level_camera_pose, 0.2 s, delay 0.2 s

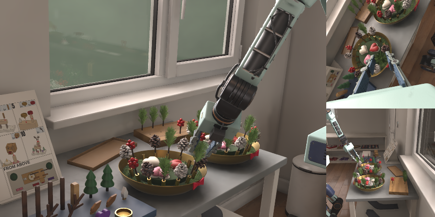R 134 437 1124, -19 75 63, 97 24 0, 37. Base. Camera 596, 2 28 96, 100 -6 0
R534609531481575563597524500037 B500500500

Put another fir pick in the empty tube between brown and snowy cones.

R533611532481575563597524500035
